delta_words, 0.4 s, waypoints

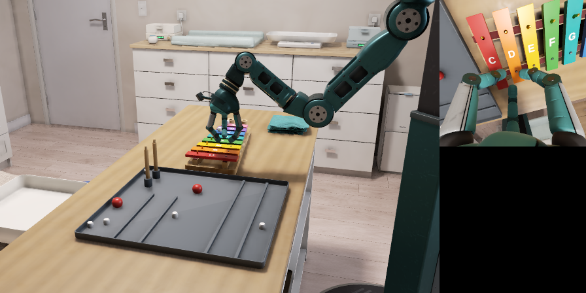R 15 479 1351, 0 99 12, 87 -5 50, 28, tips 0 -22 152, 19 11 152, -20 11 152. Base. Camera 1366, 0 35 93, 100 0 0

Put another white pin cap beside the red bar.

R right 18 down 1 near 138 tipaway 5 ccw 28 tipleft 1 open 1t500500500i500500500m500500500 B500500500
